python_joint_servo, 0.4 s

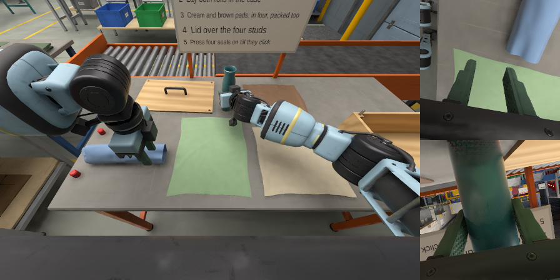R joints 93 22 -77 79 4 -46 71, 750 -74 86, 92 19 -35, -21 98 -1, 54. L joints 121 45 -88 125 93 -91 -10, 410 165 132, 1 -1 -100, 100 0 1, 36. Torso joints 383. Base. Head 0 53. Camera 197 0 477, 60 0 -80, 0 -100 0
right.servo_j([1.629, 0.381, -1.350, 1.376, 0.063, -0.801, 1.247])
right.gripper.move(0.054)
left.servo_j([2.121, 0.778, -1.538, 2.174, 1.631, -1.595, -0.171])
left.gripper.move(0.036)
torso.move(0.383)
base.move(0.000, 0.000, 0.000)
head.move(0.001, 0.925)

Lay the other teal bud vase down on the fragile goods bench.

right.servo_j([1.646, 0.389, -1.344, 1.400, 0.089, -0.821, 1.229])
right.gripper.move(0.048)
left.servo_j([2.121, 0.778, -1.538, 2.176, 1.631, -1.595, -0.170])
